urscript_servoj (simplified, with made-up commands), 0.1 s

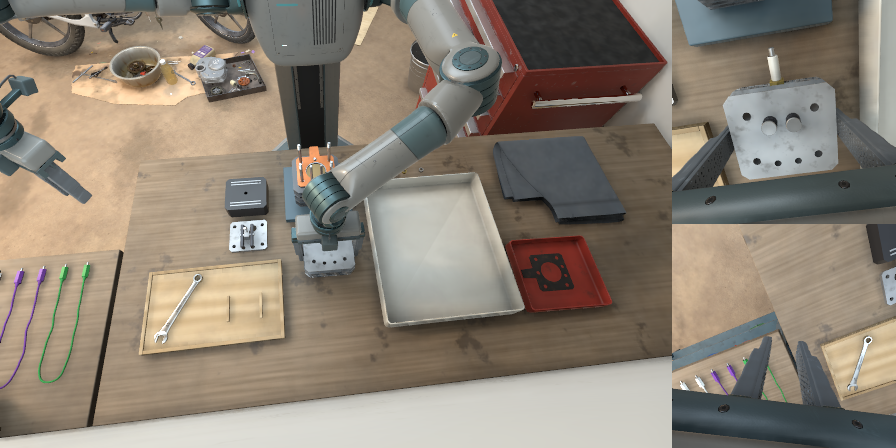R joints 126 67 -115 94 -76 97 -124, 560 -511 226, 0 0 -100, 52 85 0, 33. L joints 98 8 -107 74 -78 77 -118, 679 -11 49, 0 0 -100, 2 100 0, 120. Torso joints 670. Base. Camera 973 -44 813, -43 7 -90, 12 99 2
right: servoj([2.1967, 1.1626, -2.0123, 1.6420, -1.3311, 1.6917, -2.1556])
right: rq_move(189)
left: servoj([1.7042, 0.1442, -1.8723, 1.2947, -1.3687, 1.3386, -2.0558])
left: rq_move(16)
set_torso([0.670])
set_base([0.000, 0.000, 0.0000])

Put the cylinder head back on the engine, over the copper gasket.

right: servoj([2.1961, 1.1648, -2.0127, 1.6467, -1.3323, 1.6895, -2.1529])
left: servoj([1.7982, 0.1647, -1.8242, 1.3421, -1.3075, 1.4159, -2.0342])
left: rq_move(52)
set_torso([0.671])
set_base([0.000, 0.000, -0.0001])
